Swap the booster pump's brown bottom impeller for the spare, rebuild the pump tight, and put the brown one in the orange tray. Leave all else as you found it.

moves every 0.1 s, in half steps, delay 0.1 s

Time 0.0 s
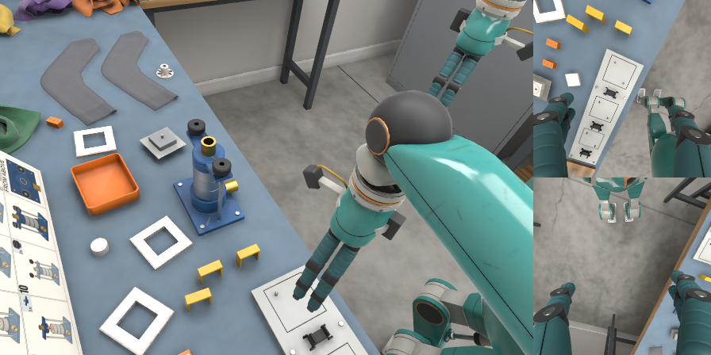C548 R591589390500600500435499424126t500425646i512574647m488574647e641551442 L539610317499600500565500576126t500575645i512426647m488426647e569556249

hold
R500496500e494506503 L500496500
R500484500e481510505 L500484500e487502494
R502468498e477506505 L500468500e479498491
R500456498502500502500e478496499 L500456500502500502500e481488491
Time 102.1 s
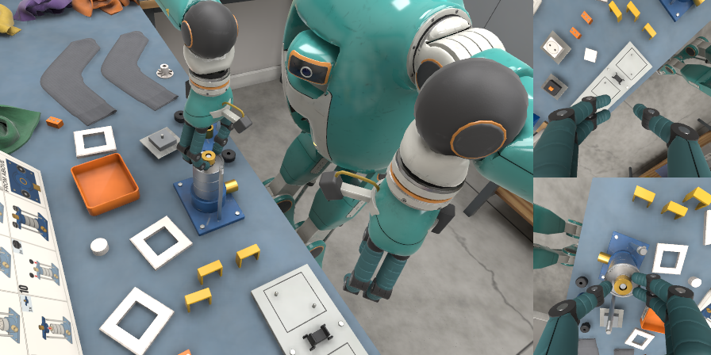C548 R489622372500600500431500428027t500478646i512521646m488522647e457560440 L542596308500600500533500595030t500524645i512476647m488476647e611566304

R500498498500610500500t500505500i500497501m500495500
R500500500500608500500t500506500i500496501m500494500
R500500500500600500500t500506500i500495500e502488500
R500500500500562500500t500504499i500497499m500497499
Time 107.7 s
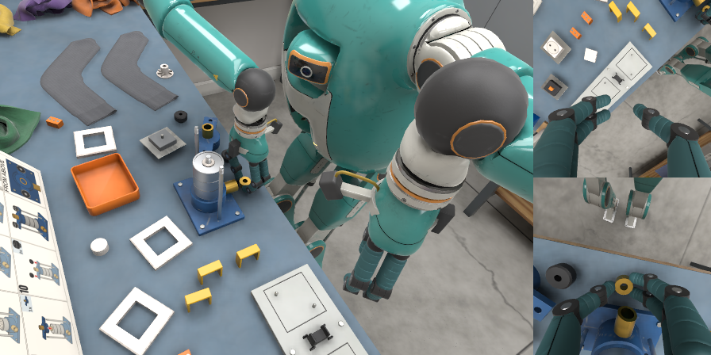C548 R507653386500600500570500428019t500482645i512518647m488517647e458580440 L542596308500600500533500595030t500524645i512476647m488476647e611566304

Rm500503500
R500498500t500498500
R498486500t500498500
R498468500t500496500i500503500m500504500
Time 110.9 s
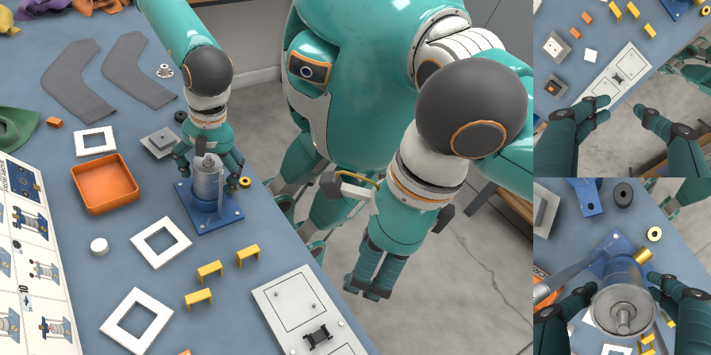C548 R488638372500600501598500479067t500457645i512541647m488542647e457572439 L542596308500600500533500595030t500524645i512476647m488476647e611566304

R500510500t500510499i500493499m500493499
Rt500503500i500497500m500497500
Rt500505500i500495500m500495500
Rt500499500i500495500m500495500
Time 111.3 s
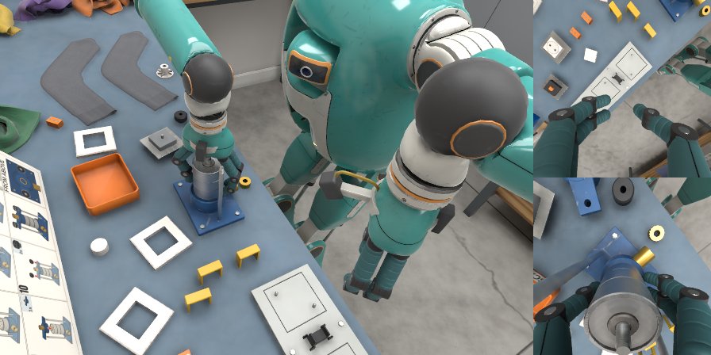C548 R488640372500600500598500479055t500464645i512536647m488536646e458573439 L542596308500600500533500595030t500524645i512476647m488476647e611566304

Ri500495500m500495500
R500498500t500512498i500491499m500492499
R500488500t500527493i500482496m500483496
R500472500t500538486i500475492m500475492
R500452500t500533488i500476493m500476493
R500436500t500531489
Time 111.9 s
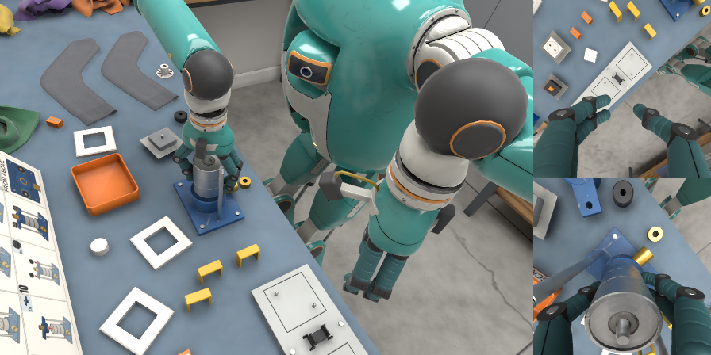C548 R488638372500600501598500479050t500467645i512533647m488533646e457572439 L542596308500600500533500595030t500524645i512476647m488476647e611566304

R500424500t500527492i500478495m500479495
R500416500t500524493i500480495m500481496
R500418500t500522494i500482496m500482496e502450502
R500424500t500521494i500483496m500483496e504452501
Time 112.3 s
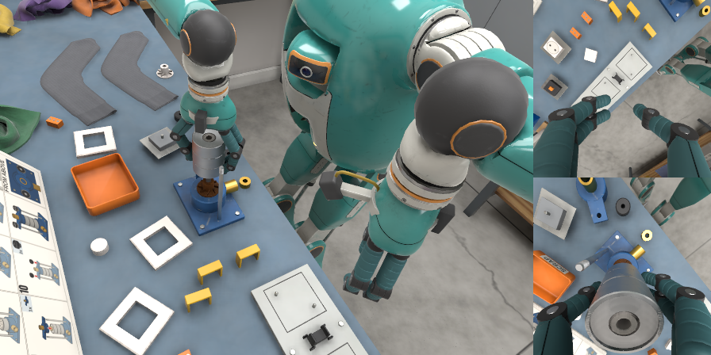C548 R488622372500600500598500479050t500467645i512533647m488533646e457564440 L542596308500600500533500595030t500524645i512476647m488476647e611566304

R500434498t500520495m500484497e506462499
R504450499500498500500i500484496e506472497
R515466494500494500500
R526480487500492500500
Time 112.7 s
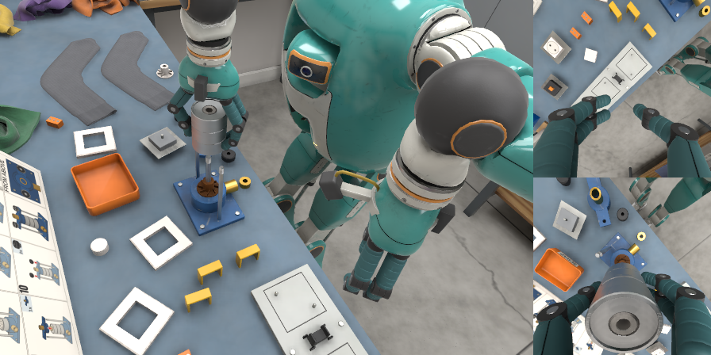C548 R489608372500600500598500479050t500466645i512533647m488534647e458555440 L542596308500600500533500595030t500524645i512476647m488476647e611566304

R541494480500490500500
R556508476500488500500
R569524471500488500500
R575538468500488500500
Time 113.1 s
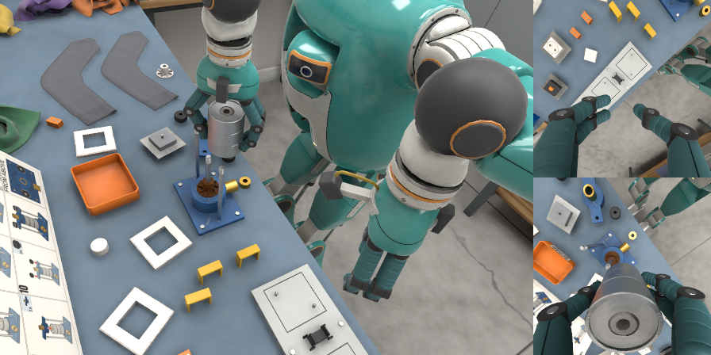C548 R497607368500600500599500487050t500466645i512533647m488534647e463555434 L542596308500600500533500595030t500524645i512476647m488476647e611566304

R571556470500488500500
R562572472500490500500
R549584479498490500500e533542468
R539588483498488500500e525544477
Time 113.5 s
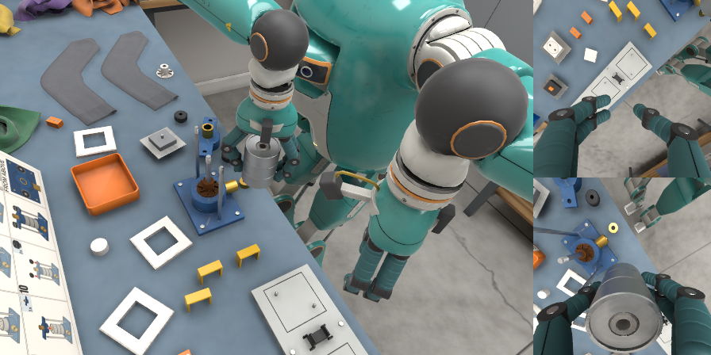C548 R513619361500600501600500496050t500466645i512533647m488534647e472561423 L542596308500600500533500595030t500524645i512476647m488476647e611566304

R526590489500488498500e521548483
R517588494500488498500e516550490
R509576495498488500500e513542496
R504564499498490500500e508534497
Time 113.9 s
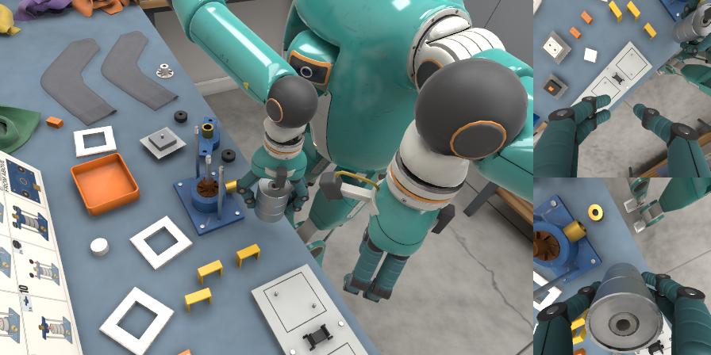C548 R519639358500600501600500505050t500466645i512533647m488534647e477572419 L542596308500600500533500595030t500524645i512476647m488476647e611566304

R502546500500494500500
R500532500500496500500t500515497i500488498m500488498
R500518500t500505499i500496499m500496499
R502508500t500499500i500501500m500501500
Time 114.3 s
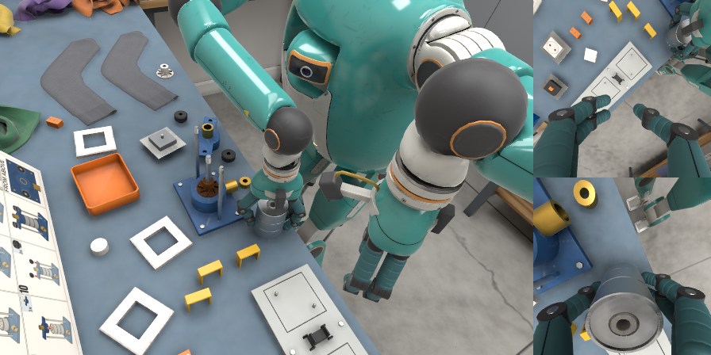C548 R519651358500600500599500510050t500466645i512533647m488534647e478578419 L542596308500600500533500595030t500524645i512476647m488476647e611566304

R500502500t500498500i500502500m500502500
Rt500497500i500503500m500503500
R500502500t500497500i500504500m500504500
Rt500494500i500506500m500506500
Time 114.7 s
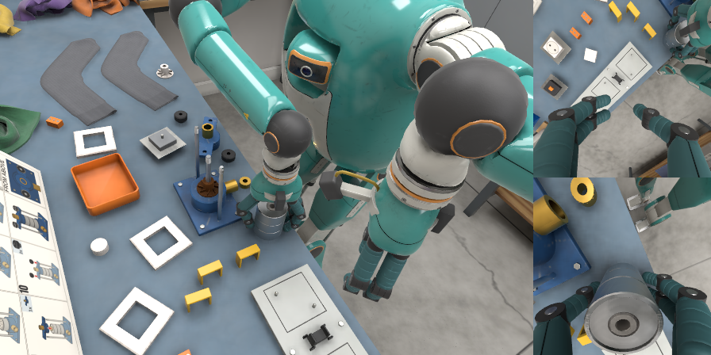C548 R520652358500600500599500510055t500463645i512536647m488536647e479579419 L542596308500600500533500595030t500524645i512476647m488476647e611566304

hold
Ri500503500m500503500
R500496500t500499500 L500502498
R500482500 L503516492e506504503
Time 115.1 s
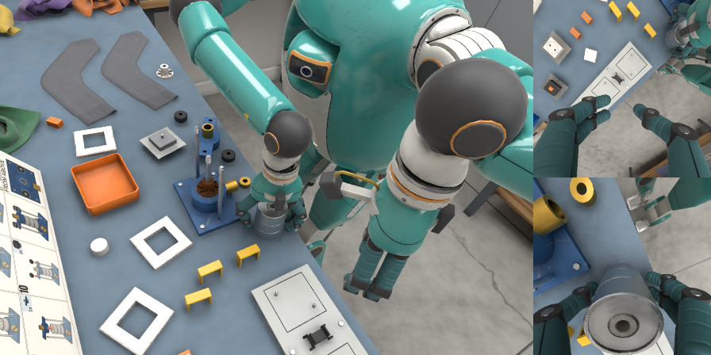C548 R520652358500600500599500510066t500458645i512541647m488541647e479579419 L542596308500600500533500595030t500524645i512476647m488476647e611566304

R500462500 L505530491e515498508
R500442500 L501544496e519490509
R500436502 L496548501e511494506
R498458500 L494528501e500506500
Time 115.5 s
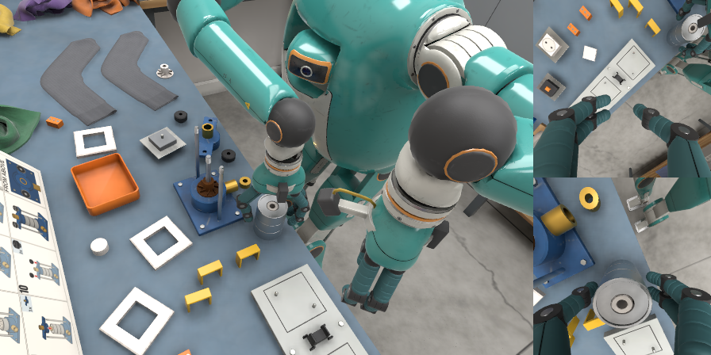C548 R520644358500600500599500510066t500458645i512541647m488541647e478574419 L542602306500600500532500595030t500524645i512476647m488476647e614565305

R500488500 Le495524495
Re502500498 Le491536493
Le489538494
Le487542494
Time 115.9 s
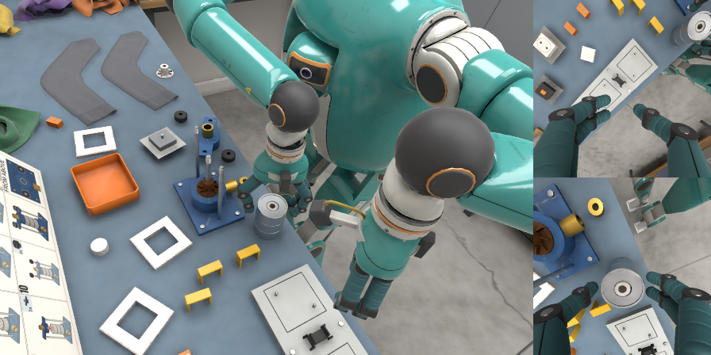C548 R520639358500600500599500510066t500458645i512541647m488541647e477572419 L542606306500600500533500595030t500524645i512476647m488476647e613569305

R500484502t500509500i500492500m500492500 L490516511
R500452502t500512500i500488500m500488500 L472544528
R495436505500502502500t500512500i500488500m500488500 L457552545
R490448517500504500500t500511500i500488500m500488500 L454542554
